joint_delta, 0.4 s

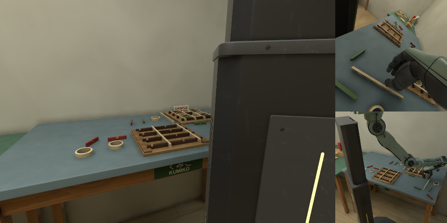R joints 14 33 54 29 -112 -129, 579 -40 68, 0 1 -100, -50 87 0, 21, tips 19 36 149, 31 76 150, 8 76 150, -13 49 80. Torso joints 776. Base. Camera -403 154 278, 96 17 -22, 18 -98 0

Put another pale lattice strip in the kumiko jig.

R516525417476544451500t500499500i500499500m500500500r500500499 B500500500
